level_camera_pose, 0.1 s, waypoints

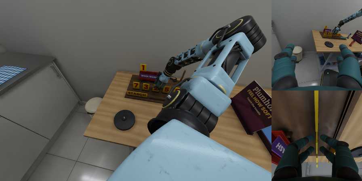R 164 530 536, -34 94 7, -19 1 -98, 15, tips 19 -15 131, 19 17 131, -19 15 131, -19 -15 131. L -479 312 -54, 40 26 88, 91 -18 -36, 112, tips 19 66 131, 19 -66 131, -19 -66 131, -19 66 131. Base. Head -54 47. Camera 1426, 0 73 68, 100 0 0
R541632384466594507481501402015t500500500i500500500m500500500r500500500 L380578236540526588591482464112t500500500i500500500m500500500r500500500 B500500500 E500500

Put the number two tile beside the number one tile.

R541633384466594507481500402010t500503500i500497500m500497500r500503500 B500500501 E505500
